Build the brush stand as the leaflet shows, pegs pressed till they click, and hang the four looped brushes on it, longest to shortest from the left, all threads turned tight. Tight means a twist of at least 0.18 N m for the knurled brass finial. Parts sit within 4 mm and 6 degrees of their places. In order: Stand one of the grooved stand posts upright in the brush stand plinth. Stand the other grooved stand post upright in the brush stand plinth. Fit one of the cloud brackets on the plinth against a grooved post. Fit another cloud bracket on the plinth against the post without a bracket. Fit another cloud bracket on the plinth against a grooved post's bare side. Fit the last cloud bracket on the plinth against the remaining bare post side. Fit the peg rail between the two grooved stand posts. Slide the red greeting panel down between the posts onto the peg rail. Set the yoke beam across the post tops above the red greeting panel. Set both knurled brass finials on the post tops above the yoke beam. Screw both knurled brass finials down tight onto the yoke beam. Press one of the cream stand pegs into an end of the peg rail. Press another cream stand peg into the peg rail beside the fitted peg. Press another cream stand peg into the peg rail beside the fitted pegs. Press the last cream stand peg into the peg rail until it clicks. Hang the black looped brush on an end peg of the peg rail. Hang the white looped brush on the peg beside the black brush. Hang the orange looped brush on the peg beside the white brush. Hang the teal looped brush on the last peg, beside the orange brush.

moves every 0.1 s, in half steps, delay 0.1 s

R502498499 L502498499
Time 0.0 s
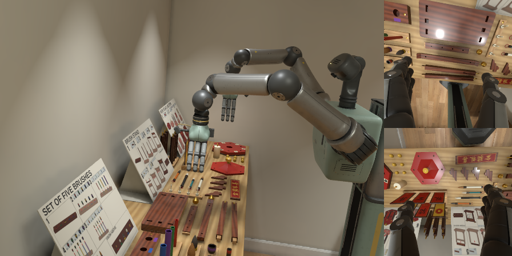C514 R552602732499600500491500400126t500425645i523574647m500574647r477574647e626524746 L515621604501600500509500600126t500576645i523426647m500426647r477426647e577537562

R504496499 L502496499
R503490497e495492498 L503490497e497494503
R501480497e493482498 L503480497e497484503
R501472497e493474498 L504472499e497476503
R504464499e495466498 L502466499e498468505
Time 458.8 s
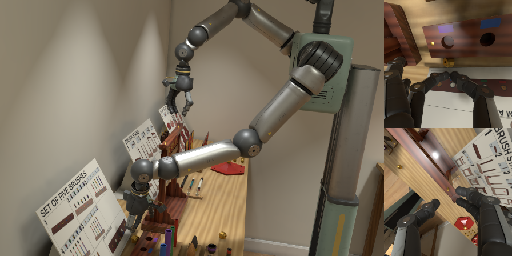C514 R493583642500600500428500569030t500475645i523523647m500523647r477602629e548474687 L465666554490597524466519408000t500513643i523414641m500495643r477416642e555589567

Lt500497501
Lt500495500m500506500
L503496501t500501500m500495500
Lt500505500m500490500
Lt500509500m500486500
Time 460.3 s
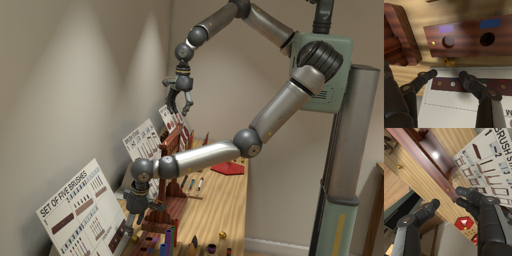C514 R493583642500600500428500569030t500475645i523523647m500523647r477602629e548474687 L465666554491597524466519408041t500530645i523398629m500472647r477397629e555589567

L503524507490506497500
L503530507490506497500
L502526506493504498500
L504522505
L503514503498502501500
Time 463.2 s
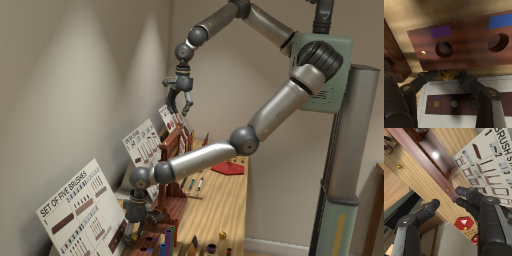C514 R493583642500600500428500569030t500475645i523523647m500523647r477602629e548474687 L465678555494599513462510408040t500530645i523397629m500472647r477397629e552586564

Lt500495500m500506500
L503496501498500501500
Lt500495500m500506500
Lt500495500m500506500
Lt500495500m500501500
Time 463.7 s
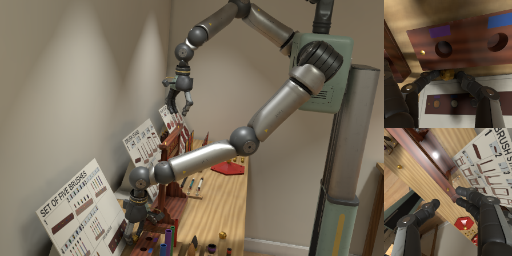C514 R493583642500600500428500569030t500475645i523523647m500523647r477602629e548474687 L465678555494599513462509408030t500525645i523397629m500477647r477397629e552586564

Lt500495500
Lt500498500
Lt500497499i500501500m500508498r500501501
Lt500496498i500504503m500511497r500504503
Li500506505r500506505
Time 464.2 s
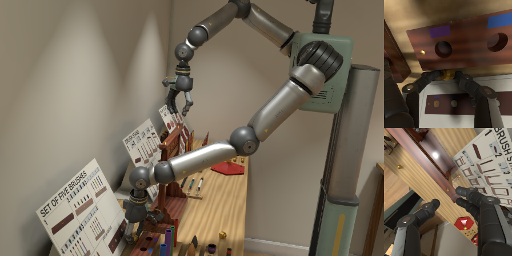C514 R493583642500600500428500569030t500475645i523523647m500523647r477602629e548474687 L465678555494599513462509408025t500521645i523398630m500479647r477398629e552586564

Lt500495498i500506505r500506505
L503494501i500506505r500506505
Lt500493498i500506505m500510497r500506505
L502492499t500492498i500506505m500511497r500507505
L504490499i500507505m500512496
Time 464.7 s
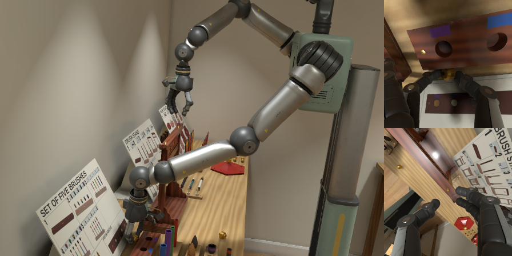C514 R493583642500600500428500569030t500475645i523523647m500523647r477602629e548474687 L465677555494599513462510408023t500521645i523404635m500481647r477406637e552586564

L504488499
L503486501i500504503m500513496r500504502
L503488501t500492497i500505503r500505503
Li500505503m500513495r500505503
Lt500491497i500502501m500514495r500505503
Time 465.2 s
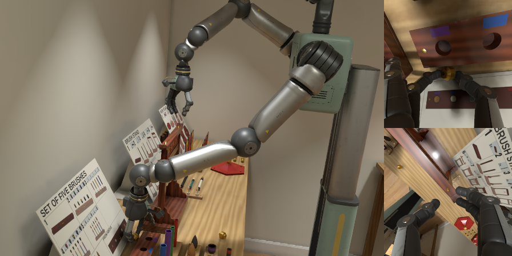C514 R493583642500600500428500569030t500475645i523523647m500523647r477602629e548474687 L465675555494599513462509408022t500521645i523412641m500481647r477414641e553587564

Lt500490496i500502501m500516494
Lt500489496i500503501
L503494501
L503492501i500503502
L502486499i500504502
L504476499
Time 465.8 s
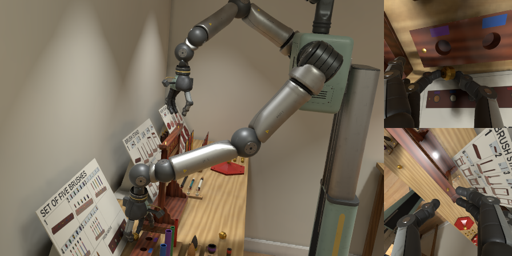C514 R493583642500600500428500569030t500475645i523523647m500523647r477602629e548474687 L465675555494599513462509408022t500521644i523417643m500481647r477418644e553587564

L503468497499500498500i500501500
L502462495499500496500i500501500
L499454492500500494500i500502500
L499454492500500494500
L499460492500500494500
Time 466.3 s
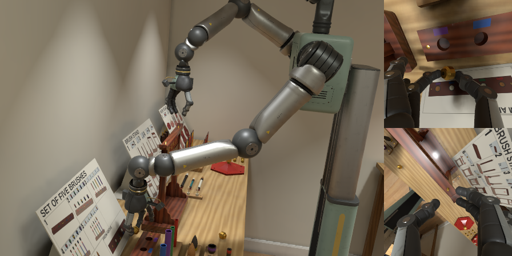C514 R493583642500600500428500569030t500475645i523523647m500523647r477602629e548474687 L465667553496599512462510408022t500521644i523421645m500481647r477418644e554588564

L502474495
L502486499
hold
L503496503
hold
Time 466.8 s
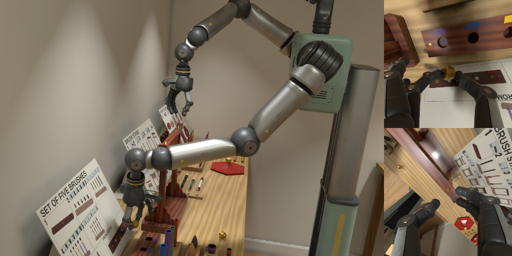C514 R493583642500600500428500569030t500475645i523523647m500523647r477602629e548474687 L464661552499599512462511408022t500521644i523423645m500481647r477418644e552587564

L503494501499500503500
L504490500501500508500
L508484499503500518500
L514480497505500524500
L514476497504500528500
L511476496505500530500
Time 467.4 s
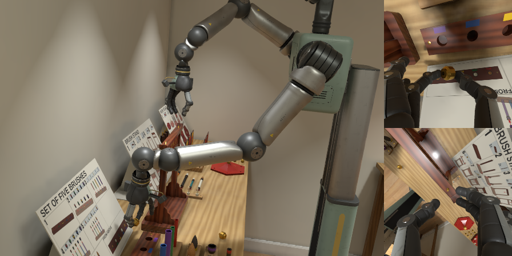C514 R493583642500600500428500569030t500475645i523523647m500523647r477602629e548474687 L465658551488598514461508408022t500521644i523423645m500481647r477418644e560592567

L511478496504500528500
L509482496504500522500
L508488499501500515500
L504494500500500506500
hold
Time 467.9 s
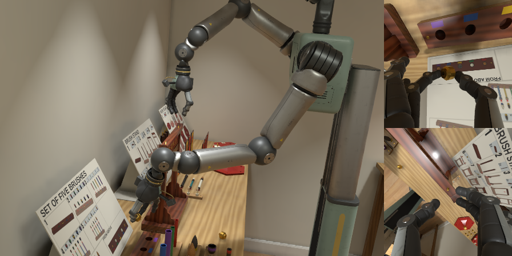C514 R493583643500600500428500569030t500475645i523523647m500523647r477602629e548474687 L467654550467593517460502409022t500521644i523423645m500481647r477418644e570597576

hold
hold
hold
L503496501e498500484
Le499502468
Le498500460
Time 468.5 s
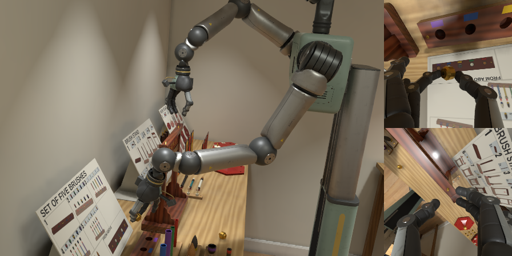C514 R493583642500600500428500569030t500475645i523523647m500523647r477602629e548474687 L467654550466592517460502409022t500521644i523423645m500481647r477418644e570597575

Le496498456
L502496499e494496455
Le492496452
Le493492447
Le493490443
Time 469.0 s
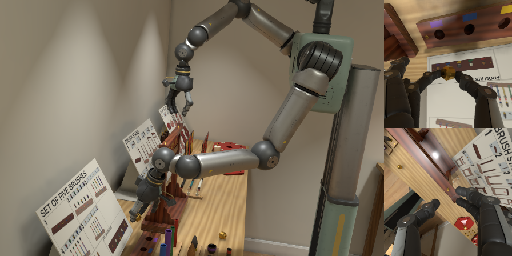C514 R493583642500600500428500569030t500475645i523523647m500523647r477602629e548474687 L467654550466592517460502409022t500521644i523423645m500481647r477418644e570597564

Le492486439
Le490484435
L502496499e490480435
Le490476435
Le490472435
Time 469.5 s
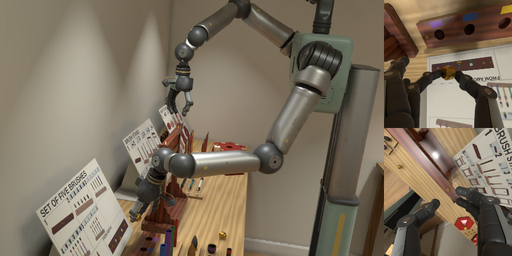C514 R493583642500600500428500569030t500475645i523523647m500523647r477602629e548474687 L467654550466592517459502409022t500521644i523423645m500481647r477418644e569594548

Le488468434
L501494504e485456420
Le485456431
L502496499501500502500e483458444
Le480454448
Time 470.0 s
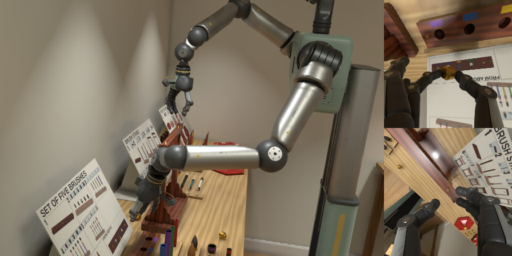C514 R493583642500600500428500569030t500475645i523523647m500523647r477602629e548474687 L467654550466592517459502409022t500521644i523423645m500481647r477418644e567586530

Le477452455
L501494502500500500500e474452461
Le473450463
Le473450468
L502496499e477460479
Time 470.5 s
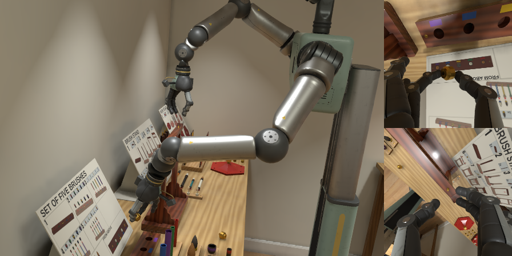C514 R493583642500600500428500569030t500475645i523523647m500523647r477602629e548474687 L467654550466592517460502409022t500521644i523423645m500481647r477418644e563573518

L504496499e486478492
hold
hold
hold
L523486500
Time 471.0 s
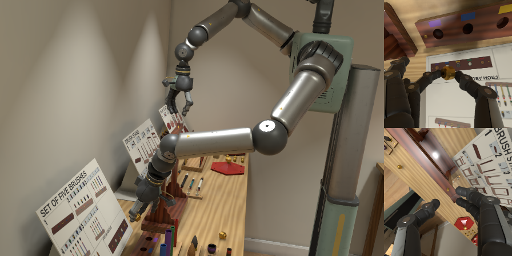C514 R493583642500600500428500569030t500475645i523523647m500523647r477602629e548474687 L467654550466592517459502409022t500521644i523423645m500481647r477418644e561568514

L549474494500498500500
L574460487
L591452485501498497500
L597448485
L598450487501498497500
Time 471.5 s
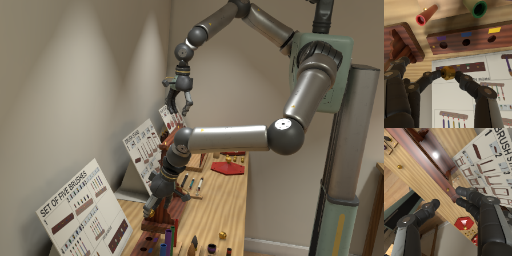C514 R493583642500600500428500569030t500475645i523523647m500523647r477602629e548474687 L481647548466593517461503408022t500521644i523423645m500481647r477418644e571562503

L595450485
L594450484500498500500
L596448483500496500500
L595450485501498497500
L598450487501498497500
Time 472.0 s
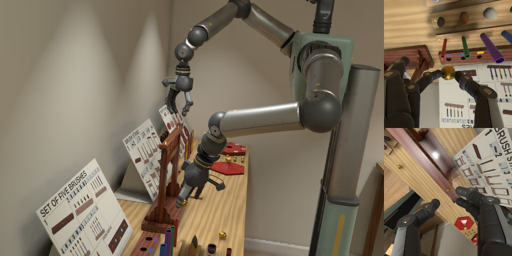C514 R493583642500600500428500569030t500475645i523523647m500523647r477602629e548474687 L507633544467593516463503407022t500521644i523423645m500481647r477418644e585539487

L596450489e485324501
L600452492501498497500
L594458501503496497500
L580482530503490492500
L562512558503484490500
